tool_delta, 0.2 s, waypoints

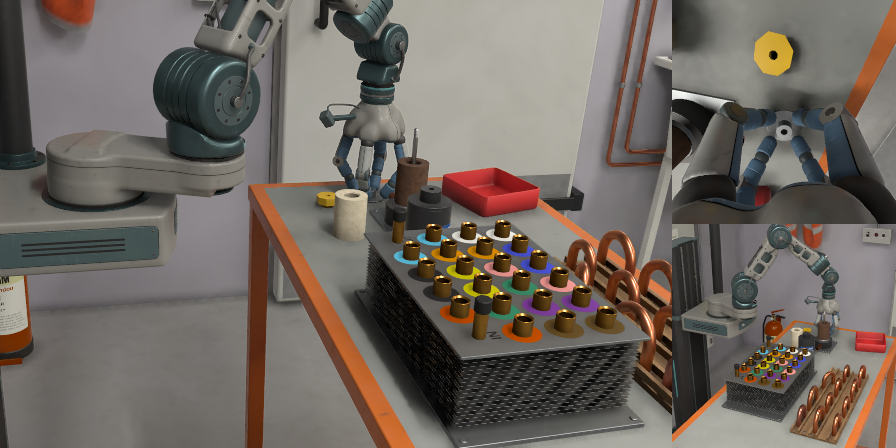R 91 509 1436, 0 100 0, 29 0 96, 36, tips 0 -27 157, 28 0 158, 0 28 157, -28 0 157. Base. Camera 531, 2 38 93, 100 -6 0

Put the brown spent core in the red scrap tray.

R500500491500500500530t500480500i520500500m500520500r481500500 B500500500
